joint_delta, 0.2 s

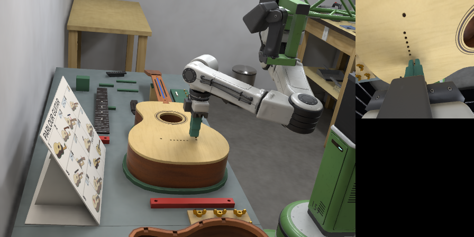R joints -87 80 87 126 -83 -98 -38, 627 141 997, 0 0 -100, -1 -100 0, 5. Torso joints 442. Base. Camera 969 1390 1624, -20 -89 -41, -98 16 12

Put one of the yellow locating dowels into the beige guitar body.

R497494509499510504504496 B500500500
